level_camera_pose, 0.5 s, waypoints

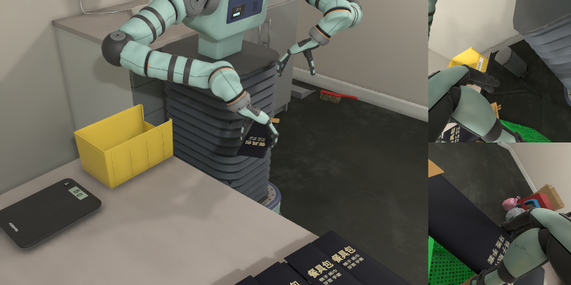R 112 631 1021, -1 100 1, 96 1 -27, 69, tips 13 -1 105, 17 82 106, 3 79 105. L 246 528 1248, 0 100 -1, 100 0 -4, 81, tips 12 10 103, 18 -89 104, 3 -90 105. Camera 737, -1 53 85, 100 1 0
R528658505499600501596501473069t500500500i500500500m500500500 L561632562500600499600500496081t500500500i500500500m500500500

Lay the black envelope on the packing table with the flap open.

R511665475499600500586501448054t500505501i500498501m500498500 L563631563500600500600500496081
